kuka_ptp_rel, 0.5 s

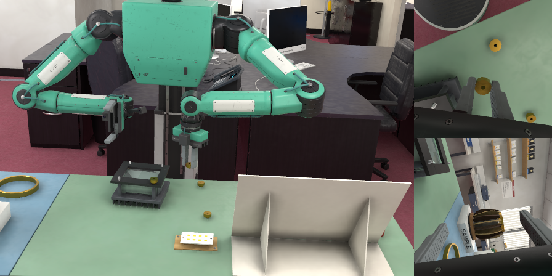R joints 14 48 -97 138 -81 -95 1, 319 -167 180, 100 0 0, 0 0 100, 110. L joints 63 42 -90 125 -116 87 59, 403 137 100, -1 0 -100, 42 91 -1, 23. Torso joints 780. Base. Camera 2004 375 805, -93 -11 -35, -13 99 4

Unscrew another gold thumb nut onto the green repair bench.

R: PTP_REL {A1 0.04, A2 0.02, A3 0.03, A4 -0.01, A5 0.09, A6 0.03, A7 0.03}
L: PTP_REL {A1 -0.85, A2 11.72, A3 -8.73, A4 -1.82, A5 -5.34, A6 -12.27, A7 -50.38}
L: GRIP(0.2)
